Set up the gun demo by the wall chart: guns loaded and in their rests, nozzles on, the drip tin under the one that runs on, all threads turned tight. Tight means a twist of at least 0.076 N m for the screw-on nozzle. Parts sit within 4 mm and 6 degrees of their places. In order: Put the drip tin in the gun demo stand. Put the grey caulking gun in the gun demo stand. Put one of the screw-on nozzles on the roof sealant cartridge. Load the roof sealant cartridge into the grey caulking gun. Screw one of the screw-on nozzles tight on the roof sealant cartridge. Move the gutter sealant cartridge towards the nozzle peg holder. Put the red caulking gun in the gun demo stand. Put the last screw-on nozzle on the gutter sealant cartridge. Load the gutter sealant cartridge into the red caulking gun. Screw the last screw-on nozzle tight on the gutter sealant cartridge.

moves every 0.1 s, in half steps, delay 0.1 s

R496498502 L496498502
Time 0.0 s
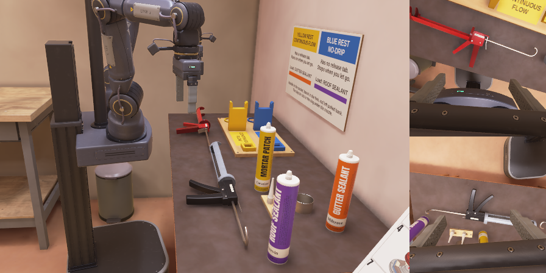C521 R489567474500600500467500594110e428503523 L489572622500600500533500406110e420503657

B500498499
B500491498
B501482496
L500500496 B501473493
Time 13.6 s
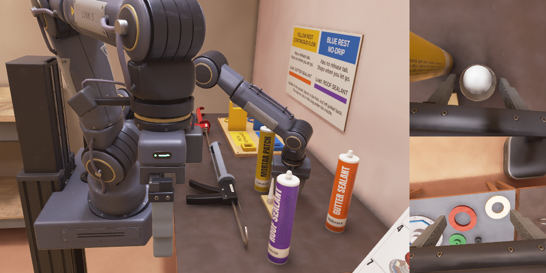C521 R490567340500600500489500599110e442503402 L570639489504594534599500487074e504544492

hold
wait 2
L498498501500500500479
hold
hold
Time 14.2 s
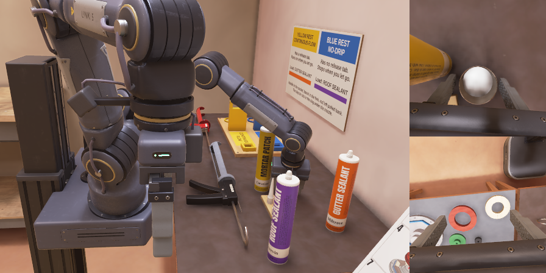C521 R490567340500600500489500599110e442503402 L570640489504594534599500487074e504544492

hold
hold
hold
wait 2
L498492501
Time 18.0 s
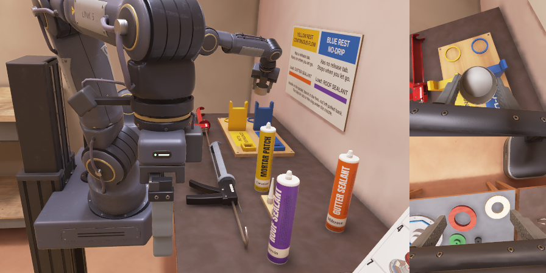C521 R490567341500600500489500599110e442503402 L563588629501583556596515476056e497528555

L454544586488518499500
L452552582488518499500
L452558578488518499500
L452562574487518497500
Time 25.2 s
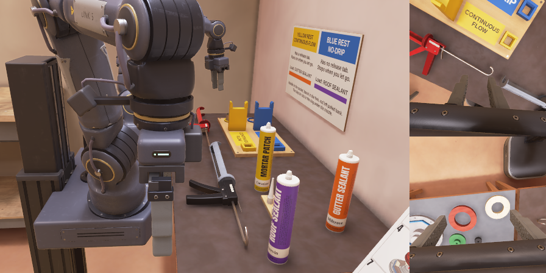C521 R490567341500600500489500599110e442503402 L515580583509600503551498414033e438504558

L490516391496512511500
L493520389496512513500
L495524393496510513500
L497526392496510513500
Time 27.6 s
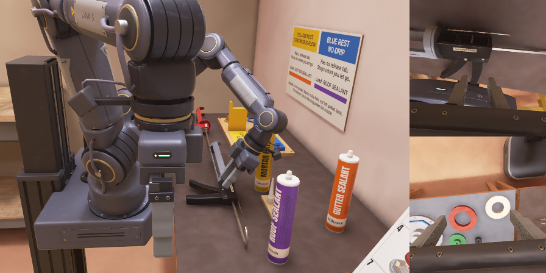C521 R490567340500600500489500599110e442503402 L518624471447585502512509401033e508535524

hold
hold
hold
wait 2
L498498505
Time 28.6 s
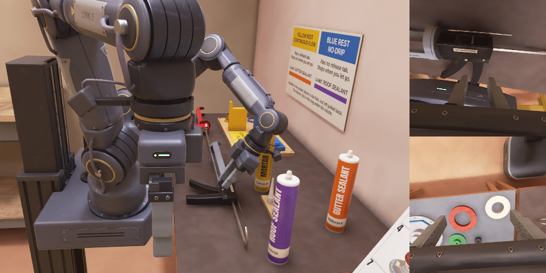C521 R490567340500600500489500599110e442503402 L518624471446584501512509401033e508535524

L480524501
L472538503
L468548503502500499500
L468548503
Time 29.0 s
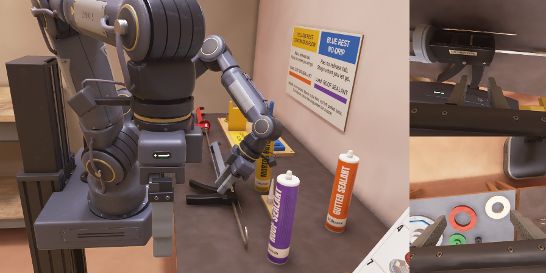C521 R490567340500600500489500599110e442503402 L514630471446584501512510401033e509536524

L472540503e511516499
L479530504
L481524503
L487516500
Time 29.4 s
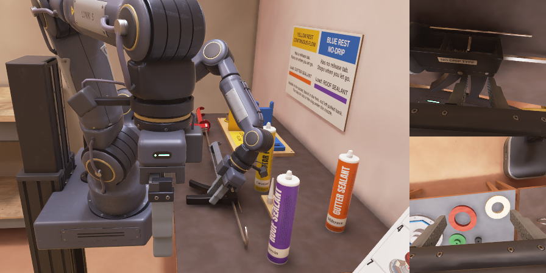C521 R490567340500600500489500599110e442503402 L509638471447584502512510401033e511539523

L491508500
hold
L497500504
hold
L499500503500500500467
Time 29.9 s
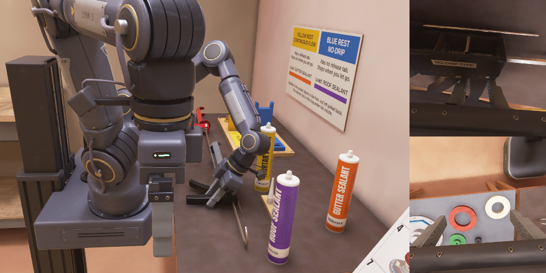C521 R490567340500600500489500599110e442503402 L508640471447585502512510401033e511540523

hold
hold
hold
hold
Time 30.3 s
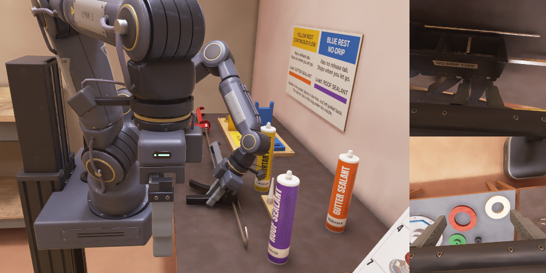C521 R490567340500600500489500599110e442503402 L508640471446584502512510401024e511540523

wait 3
L498492501
L498484501
L498472501
R498498505500500500460 L497462504499500498500
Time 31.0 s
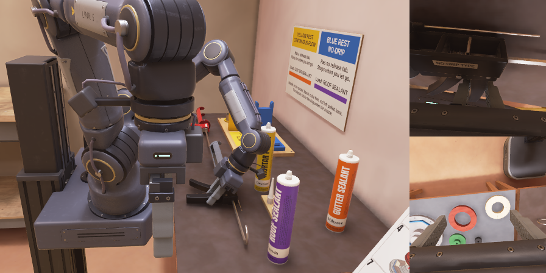C521 R490567340500600500489500599110e442503402 L508639471446584502512510401024e511540523

R504496516503498501460 L501444515498500492500
R513494529503494501460 L505430531497498486500
R524492548505492502460 L509422549496496479500
R534492568507490501460 L514418563494496474500
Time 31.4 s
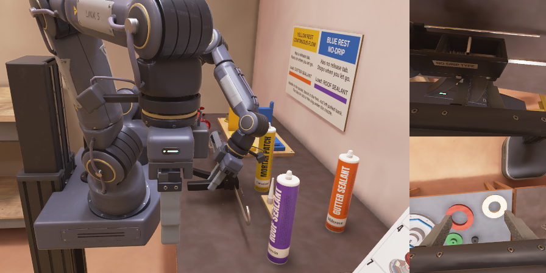C521 R492566344499600502486498599083e441503402 L508627475452588499514507401024e505531528

R542492579507490501460 L519420569495496471500
R550494589505490502460 L522420574494496470500
R551498593505490502500 L523428576495494471500
R551502593505488502500 L526432579496494470500
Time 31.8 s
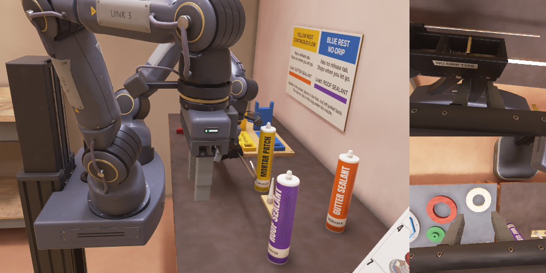C521 R502565361497600506479494598039e439504402 L513611490472596493518498402024e487516543

R551504593504488500500 L532436580498494470500
R551504593504488500500 L533440582497494468500
R552506595504488500500 L537444587497494468500
R550510591504490498500 L540448587497494468500
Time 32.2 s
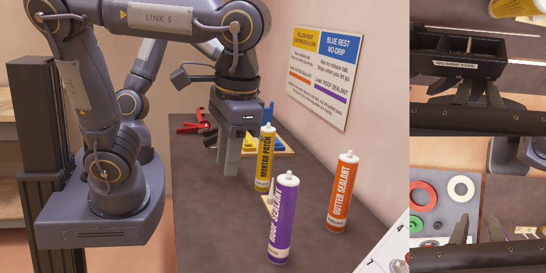C521 R513566381495600509471490595030e441504400 L519598507494599489521490403024e467508553

R550514591503490496500 L544454587500494469500
R550516591501488497500 L545458589502492468500
R549518587501488497500 L549466587502492468500
R550522589501488497500 L554472589503494465500
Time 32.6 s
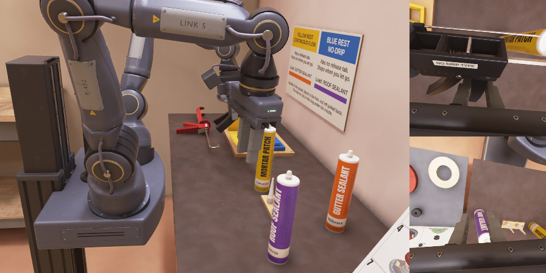C521 R526570403496599509462490592030e450504399 L531589528520597488523484404024e449505558

R549524587499490498500 L558480587503494467500
R549526587499490498500 L561486590505492466500
R549530587498488496500 L567494587508494467500
R545534585498488496500 L567500585508494467500
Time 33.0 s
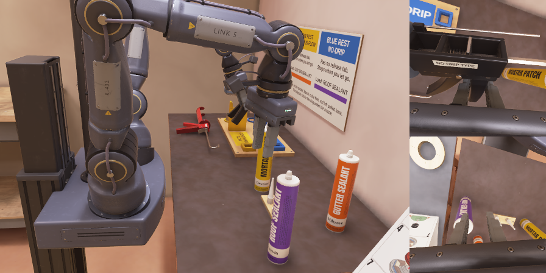C521 R535575419496600508456491589030e460504400 L542587545540591491523481404024e446505559

R544540583496488497500 L572510580511496468500
R545546580496488496500 L574518575512496470500
R544552579496488496500 L577528569513498469500
R540556574496490496500 L578536561516498470500
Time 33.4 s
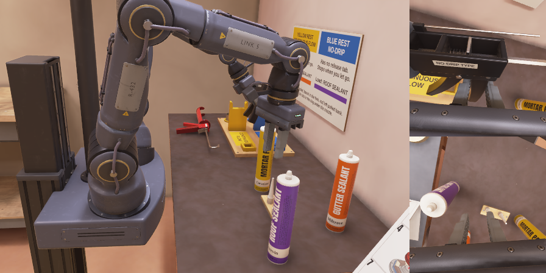C521 R546586439498600504447495585030e478506407 L559591563561579499520483404024e454508562

R537564569496490496500 L578546552517500471500
R533570562496490496500 L576552540518504473500
R525570550496492497500 L566556529517504476500
R518566536497494499500 L554554518515504481500
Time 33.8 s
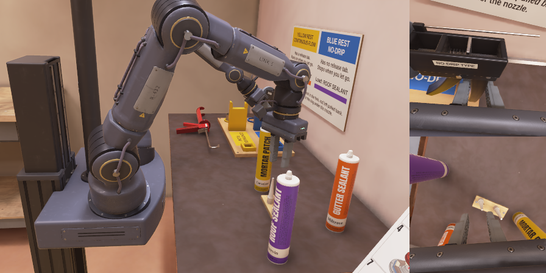C521 R553599451500600501441499581030e488510413 L574601573574567507517491402024e466512564

R510556520 L538544505514506484500
R504548512 L525538501512504487500
R500534504501500497500 L513530498510504493500
R498522501 L505518497507502496500e532512479
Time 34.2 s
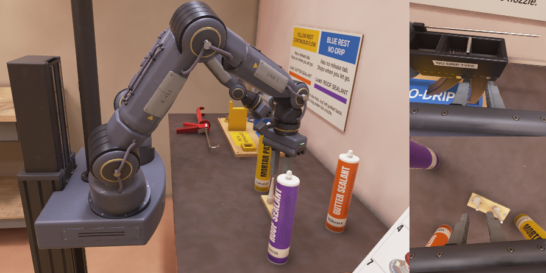C521 R555610456500600500440500580030e497514419 L581611575580559510514498401024e481517559

R497510499 L501508497e518506487
L498500496e508504494
Le504502498
hold
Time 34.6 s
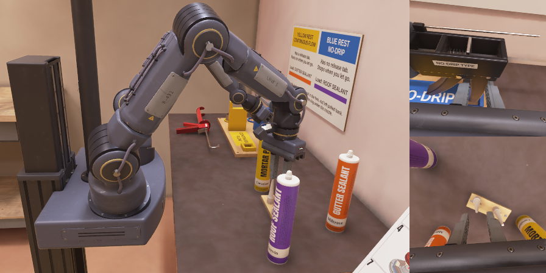C521 R555613456500600500440500580030e498514419 L582613575581558510513500401024e485519557

hold
hold
L498496496
R496498497 L497496495
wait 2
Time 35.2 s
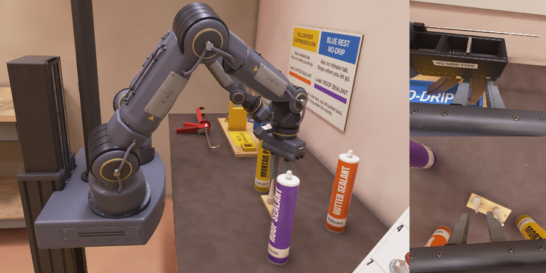C521 R555613456500600500440500580030e498514419 L582613574581558510513500401024e485519556

hold
L497498499
L500502500501500497500
L500506500
L500506500
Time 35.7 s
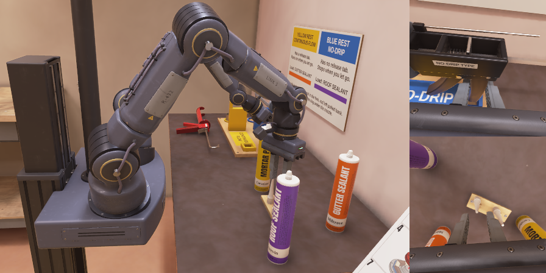C521 R555613456500600500440500580030e498514419 L582614574581557510513499401024e486519556

L500506500502500499500
L500506500
L497508499
L497506499
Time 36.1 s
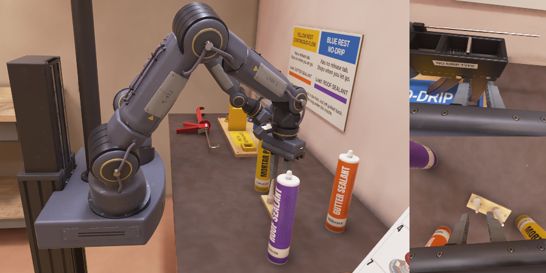C521 R555613456500600500440500580030e498514419 L583616574581557510513500401024e488521556

L497506499
L497506499
L497508499
L497508499
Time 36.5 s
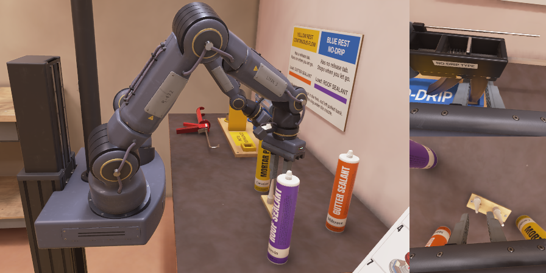C521 R555613456500600500440500580030e498514419 L582619574581557510513500401024e490522556

L497506499
L497506499
L497506499
L497506499
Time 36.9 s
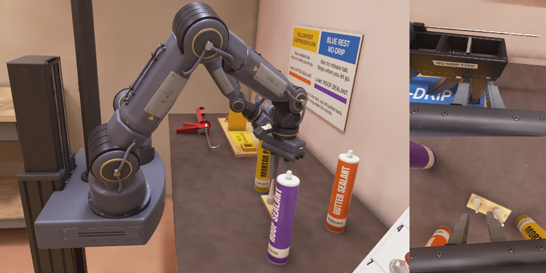C521 R555613456500600500440500580030e498514419 L582621574581557510513500401024e491523556

L497504499
hold
L497496499
hold
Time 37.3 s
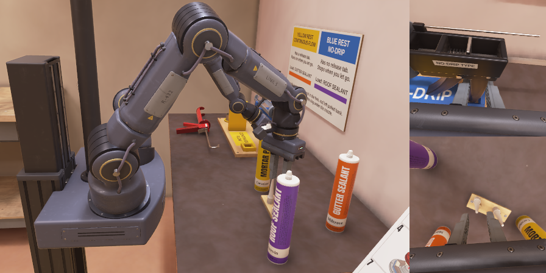C521 R555613456500600500440500580030e498514419 L582621574582557510513500401024e492523556

hold
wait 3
R497510499 L499498498500500500510
R499524498 L496498497500500500505
R499542498 L492494497
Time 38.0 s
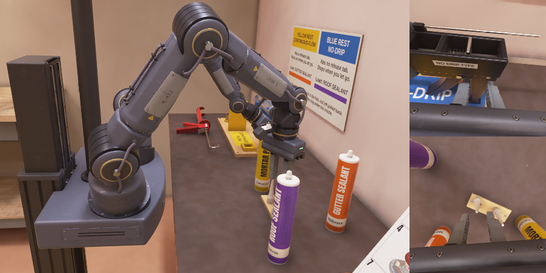C521 R555613456500600500440500580030e498514419 L582621574581557510513500401024e491523556

R499554498 L485488496
R498558496 L473480496
R499556498 L464476496
R497548499 L457470495
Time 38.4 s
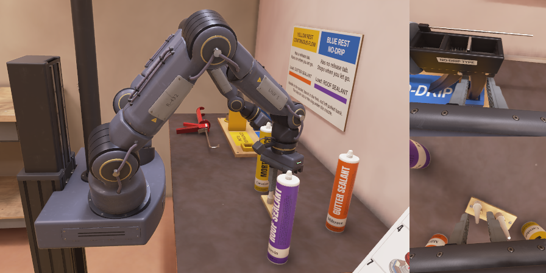C521 R555624455500600500440500580030e503518421 L580619574581557510513500401029e489521556

R497542499 L456468493
R497532499 L470480495
R497526499
R500516500
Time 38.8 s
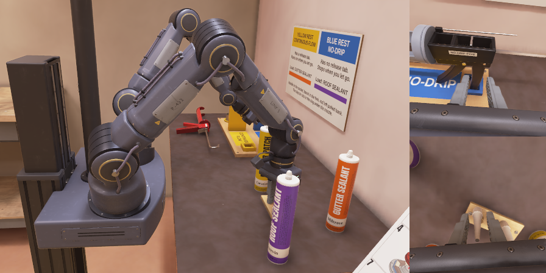C521 R555633455500600500440500580030e507521423 L572614573581557510513500401029e481515556

R500508500
hold
R497500499
R497500499500500500485
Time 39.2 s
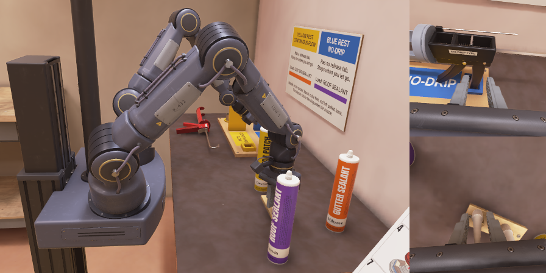C521 R555636455500600500440500580030e509523423 L572614573581557510513500401029e481516556

hold
hold
hold
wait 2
R497490499
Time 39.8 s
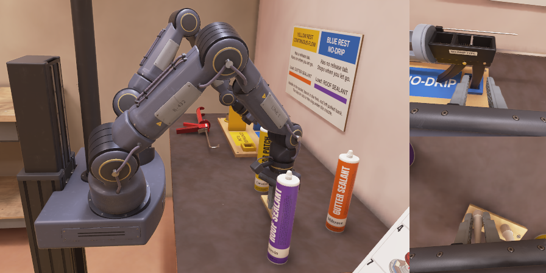C521 R555636455500600500440500580018e509523423 L572614573581557510513500401029e481516556

R497482499
R497470499
R497460499 L496496497500500500540
R492444497 L495488487500500500540
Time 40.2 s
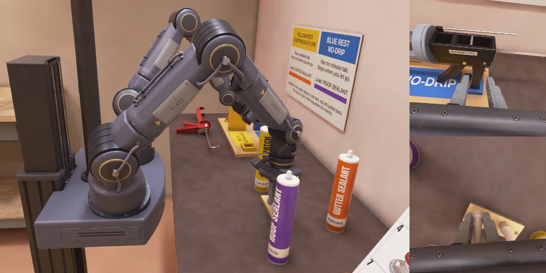C521 R555630455500600500440500580018e506520422 L572614573581557510513500401029e481515556

R481430494 L492478471499502498540
R467416488499496503500 L487464453500506496540
R455410482500494504500 L483450439499510494540
R448408477499492507500 L477438424496512493537
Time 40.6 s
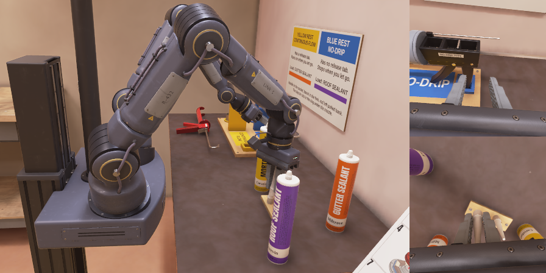C521 R551616454499600500439500579018e498515419 L570609566583556508510499400046e478513553

R446412473497492508500 L475434414495514491500
R445416467497492508500 L473434411495516491500
R443420457498492510500 L471434407495516489500
R443432441497492508500 L467436404495516489500
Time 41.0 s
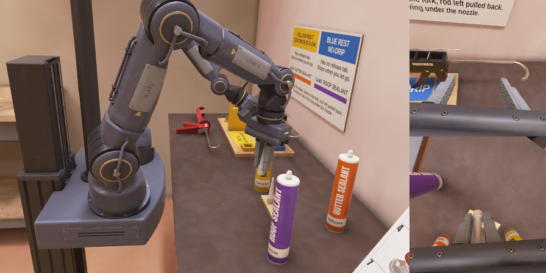C521 R540598447494600498434498575018e484508412 L565595548586551497499496400076e466506550

R450448427498494505500 L467440403496518488500
R463478413 L466446401496518488500
R476506404500502500500 L463450400496518488500
R491530402500506496500 L462456398494518488500
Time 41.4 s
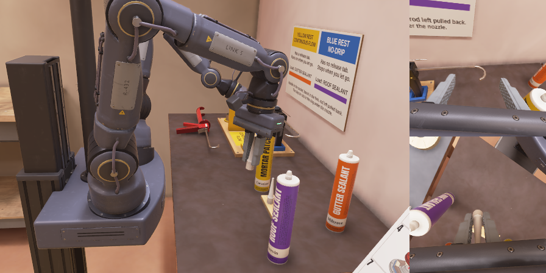C521 R531590432491600498432496573018e469504404 L559583527589543485487493401076e454503549

R500540406503510492500 L461462396494520488500
R504540415503510492500 L458470394495520487500
R501530426503510492500 L458476394495520485500
R498518438501508493500 L457486392495520485500
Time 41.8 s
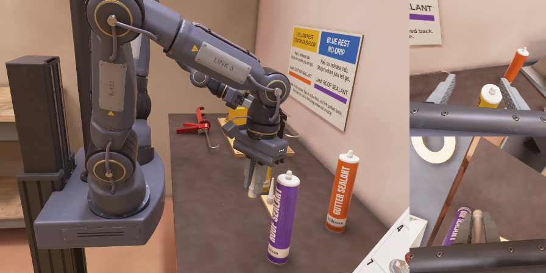C521 R531598413496600500437498577018e464504401 L551576506590534472473492404076e448501548

R493506450499506494500 L457494392495520485500e521494458
R492498466500504496500 L457504392495520487500
R492494479 L458512394495520487500
R493494490 L461522396495520485500
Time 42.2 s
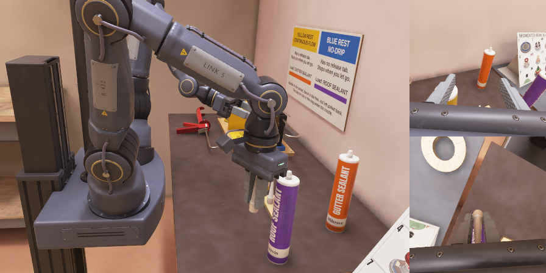C521 R530599403500600501440499580018e460504400 L541576480587523457457492410076e455501536

L462532398495520485500
L465540399495518487500
L470546401495518487500
L475554407495516487500
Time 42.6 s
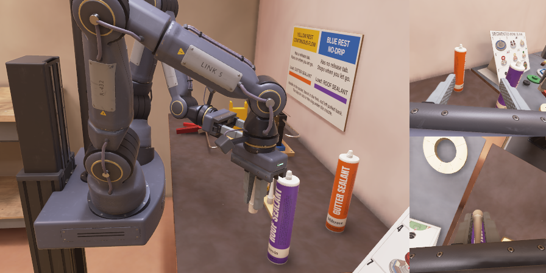C521 R529599402500600501440499580018e460504400 L535583461583514446446494416076e465503521

L480558412495516487500e559560381
L485566413498516487500
L491568415498514487500
L501566428497512490500
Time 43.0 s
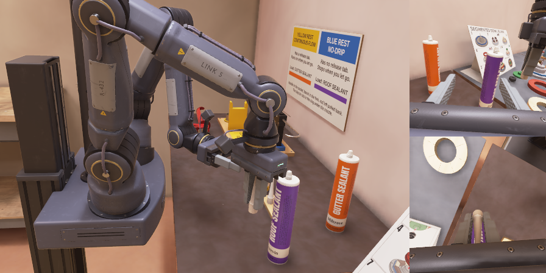C521 R529599402500600501440499580018e460504400 L532598439577504436436499423076e480520491

L508556440496510493500
L512546453498506496500
L512534467501504497500
L512522478
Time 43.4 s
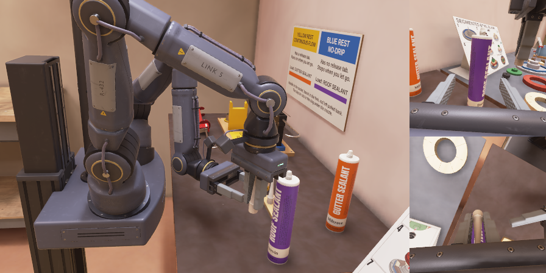C521 R530599402500600501440499580018e460504400 L535609428573500432432500427076e486532481

L511512486
hold
L500500500
hold
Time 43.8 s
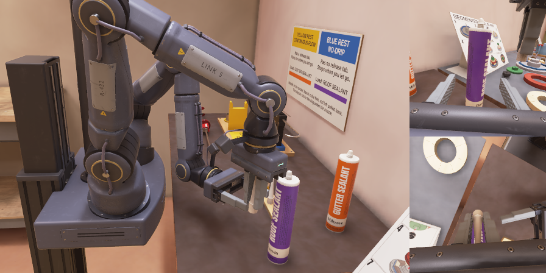C521 R529599402500600501440499580018e460504400 L537611426573501432432500427076e487534480

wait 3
R497498504 L497498504
R498498505
hold
hold
L499498503
